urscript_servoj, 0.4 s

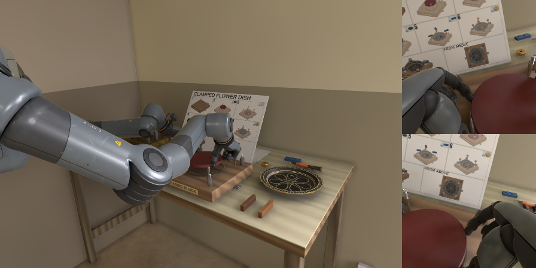R joints 46 20 -44 73 43 -53 42, 684 27 86, -13 40 -91, 98 21 -4, 32, tips 14 14 123, 27 81 125, 6 44 71, -13 41 64. L joints 22 38 -37 102 14 -65 87, 633 164 83, 17 -38 -91, -87 -49 5, 33, tips 13 -13 123, 27 -81 125, 6 -44 73, -13 -40 65. Torso joints 687. Base. Camera 183 -720 469, 47 83 -29, 86 -51 -4
servoj([0.8022, 0.3446, -0.7699, 1.2767, 0.7577, -0.9172, 0.7296]) # right
rq_move(170) # right
set_thumb([0.014, 0.014, 0.123]) # right
set_index([0.027, 0.081, 0.125]) # right
set_middle([0.006, 0.044, 0.071]) # right
set_ring([-0.013, 0.041, 0.064]) # right
servoj([0.3815, 0.6587, -0.6453, 1.7845, 0.2469, -1.1366, 1.5120]) # left
rq_move(168) # left
set_thumb([0.013, -0.013, 0.123]) # left
set_index([0.027, -0.081, 0.125]) # left
set_middle([0.006, -0.044, 0.073]) # left
set_ring([-0.013, -0.040, 0.065]) # left
set_torso([0.687])
set_base([0.000, 0.000, 0.0000])

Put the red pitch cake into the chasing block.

servoj([0.7943, 0.3360, -0.7730, 1.2716, 0.7545, -0.9001, 0.7317]) # right
rq_move(172) # right
set_thumb([0.017, 0.013, 0.123]) # right
set_index([0.027, 0.080, 0.125]) # right
set_middle([0.006, 0.044, 0.072]) # right
set_ring([-0.013, 0.041, 0.065]) # right
servoj([0.3789, 0.6483, -0.6524, 1.7738, 0.2351, -1.1221, 1.5179]) # left
rq_move(169) # left
set_thumb([0.016, -0.013, 0.124]) # left
set_index([0.027, -0.080, 0.125]) # left
set_base([0.000, 0.000, 0.0003])
